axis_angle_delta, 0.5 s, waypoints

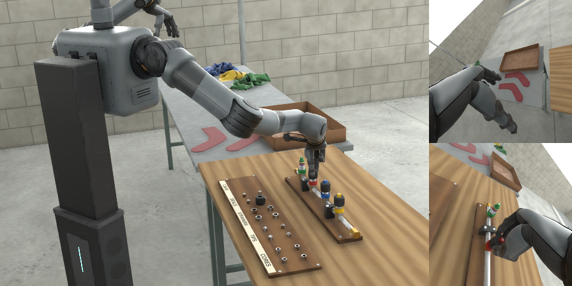R 503 -455 104, -1 -1 -100, 93 38 -1, 22, tips 16 26 123, 25 64 125, 6 65 124, -13 41 58. L 560 231 531, 0 0 -100, -100 0 0, 96, tips 17 13 122, 29 -106 123, 6 -107 125, -18 -107 121. Base. Camera -1036 -1279 841, 73 59 -34, 61 -79 -7

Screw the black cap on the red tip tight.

right position: 0.2 0.0 -0.1; rotation: -0.01 -0.01 -1.00 52.3; gripper: 0.7; thumb: 0.3 1.9 -0.5; index: -0.1 -1.4 -0.5; middle: 0.0 -0.9 -0.3; ring: 0.0 0.0 0.0
left position: 0.0 -0.1 0.0; rotation: 0.87 -0.49 0.05 0.1
base: 0.0 0.0 0.0
